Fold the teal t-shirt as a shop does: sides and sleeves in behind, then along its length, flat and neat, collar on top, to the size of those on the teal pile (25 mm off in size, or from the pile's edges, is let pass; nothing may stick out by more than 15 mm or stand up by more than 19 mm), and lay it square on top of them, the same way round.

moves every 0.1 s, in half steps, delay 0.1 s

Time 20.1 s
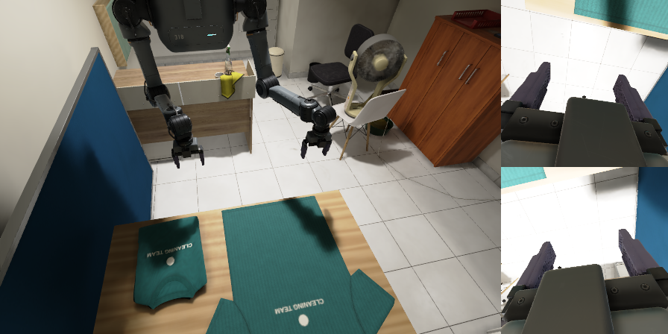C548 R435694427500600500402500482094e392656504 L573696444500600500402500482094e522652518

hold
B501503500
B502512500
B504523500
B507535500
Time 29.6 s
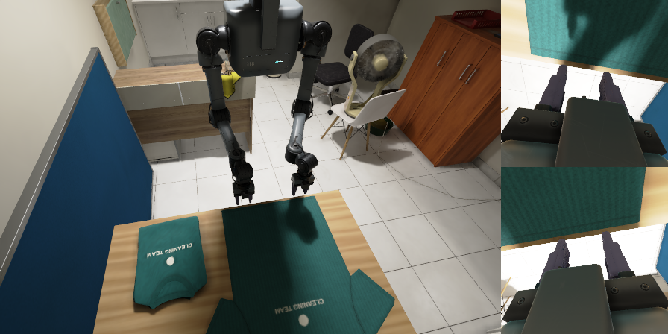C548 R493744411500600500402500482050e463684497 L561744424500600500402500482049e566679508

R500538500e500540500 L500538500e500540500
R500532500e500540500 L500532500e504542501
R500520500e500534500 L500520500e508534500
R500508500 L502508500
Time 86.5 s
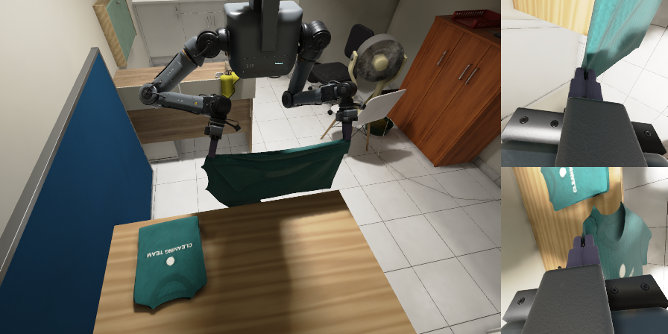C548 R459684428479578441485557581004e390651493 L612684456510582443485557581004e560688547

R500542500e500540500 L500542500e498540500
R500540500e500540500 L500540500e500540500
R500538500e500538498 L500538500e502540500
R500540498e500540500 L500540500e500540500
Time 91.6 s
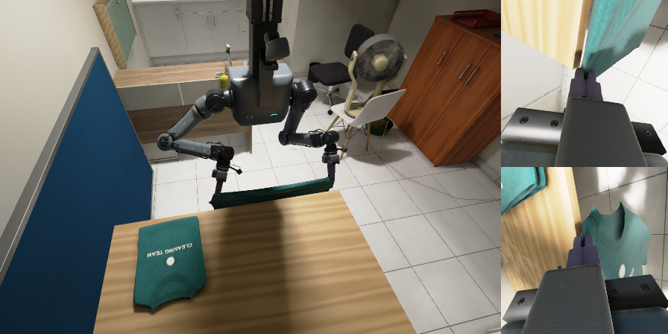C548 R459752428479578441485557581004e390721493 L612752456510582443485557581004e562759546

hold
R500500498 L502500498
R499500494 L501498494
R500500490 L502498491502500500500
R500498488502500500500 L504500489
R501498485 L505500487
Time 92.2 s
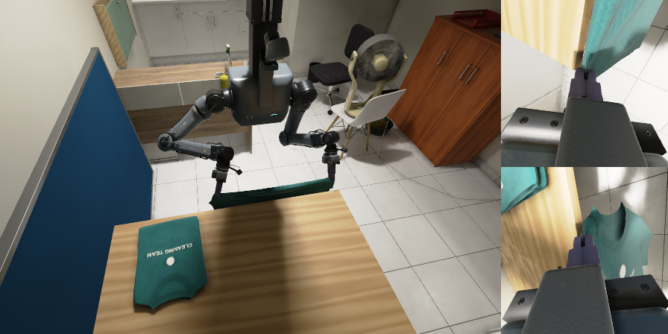C548 R458752427479578441485557581004e391722493 L612752455510582444485557581004e564759545

R501500484502500502500 L505498485502500500500
R500498480 L504498481504500501500
R501498475502500500500 L507498476
R500498471504500501500 L509498472502500500500
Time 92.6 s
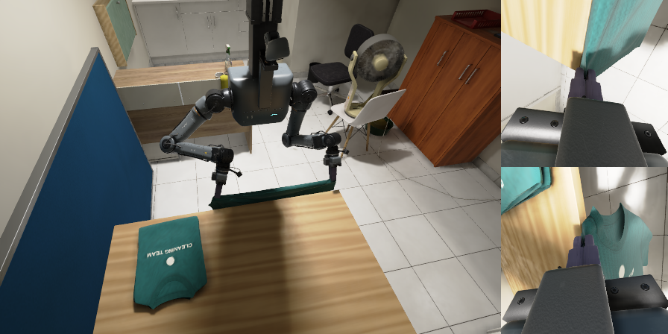C548 R459752423479579442485556582004e394725492 L613752451510583446485555582004e568759542

R499498467504502501500 L506500470504500501500
R501498465504502501500 L507498466504500501500
R502498461504500501500 L508498462504500501500
R504498460504500501500 L510498461506500499500
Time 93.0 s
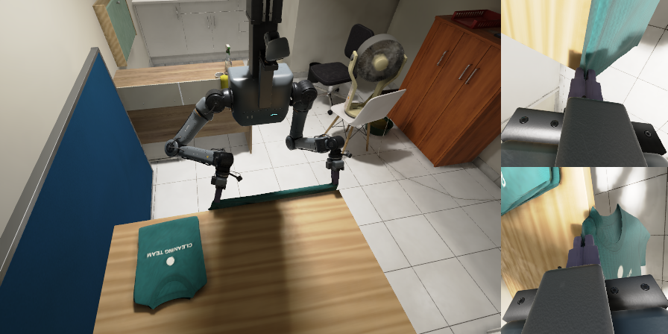C548 R459752416478581445485553584004e400730489 L614752445509585448484553583004e574760536

R506498460504500501500 L508498462506500499500
R506498460504500501500 L508500462504500501500
R506500460504500501500 L508500462504500501500
R506498458504500501500 L508500462504500501500
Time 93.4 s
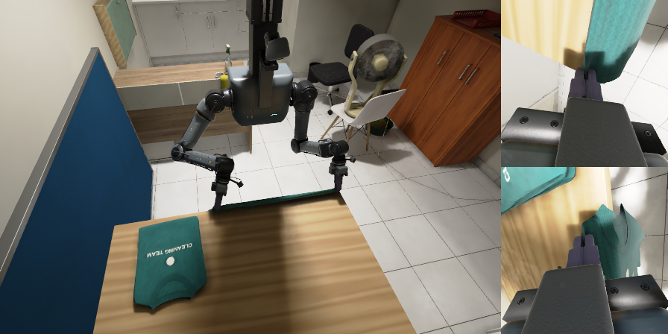C548 R460752408478583449484549586004e408735485 L616752436509587452484549586004e580758527

R506500460504500501500 L508500460504500501500
R506500460504500501500 L508500460504500501500
R508502460 L510500459504500499500
R508500460502500502500 L510500459504500499500
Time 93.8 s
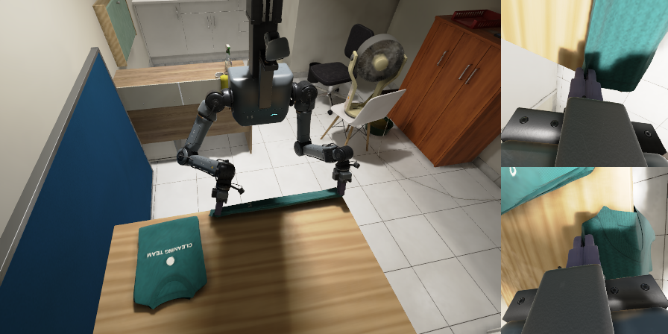C548 R461752399478585452484545588004e416738480 L617752427508589455484546587004e584756519

R506500460505500503500 L508500462504500501500
R506500460504502501500 L507502462504500501500
R508502460504502501500 L508502460504500499500
R508502460504500501500 L510502459504500499500
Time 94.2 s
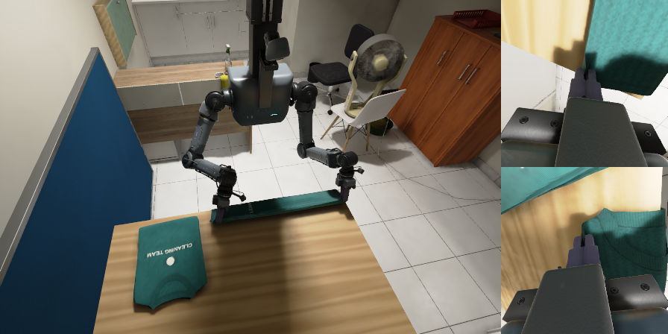C548 R463752390477586455484543589004e423738475 L619752418507591458483542589004e587753511

R508500460504500501500 L510502461504500501500
R506502460504500501500 L508502462504500501500
R506502458504500501500 L508500460504500501500
R506502460 L508502460504500501500
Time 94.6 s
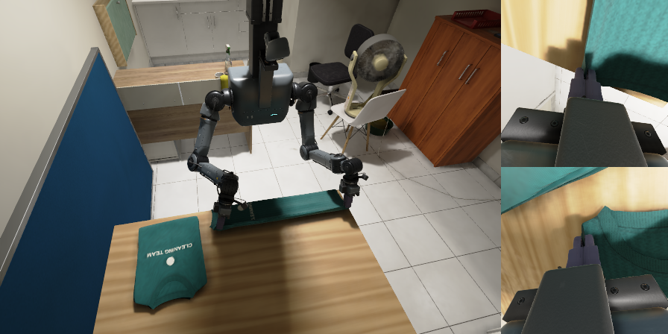C548 R465752381476588458483539591004e432738470 L621753410507592462483539590004e589749503

R508502460502500502500 L508502460504500499500
R508502460504500501500 L508502462504500499500
R506502460504500501500 L508502462504500501500
R506502460504500501500 L508502462504500501500
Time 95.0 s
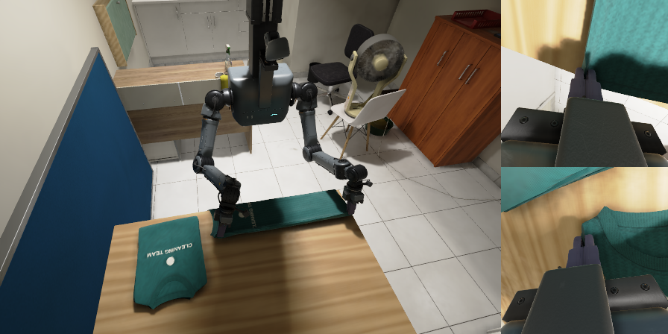C548 R466753372476589461483536592004e440736464 L622754401507593465483536592004e591744495

R508502460504500501500 L507502462504500499500
R508502462504500501500 L508502460504500499500
R507502462504500501500 L508504460504500501500
R506502460 L508504462504500501500
